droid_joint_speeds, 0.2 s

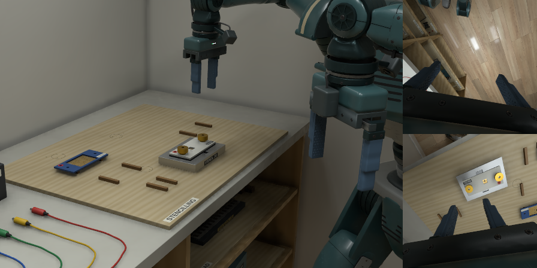R joints 54 107 -49 129 101 -88 85, 277 -418 181, 1 0 -100, 86 51 1, 50. L joints 117 63 -96 126 -69 97 -116, 342 238 245, 0 0 -100, 0 100 0, 110. Torso joints 411. Base. Camera 819 887 567, -36 -87 -34, -93 37 2

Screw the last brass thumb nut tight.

[-0.01, 0.00, -0.02, 0.00, -0.01, 0.02, 0.00, 0.54, 0.00, 0.00, 0.00, 0.00, 0.00, 0.00, 0.00, 0.00, 0.000, 0.000, 0.000, 0.00]
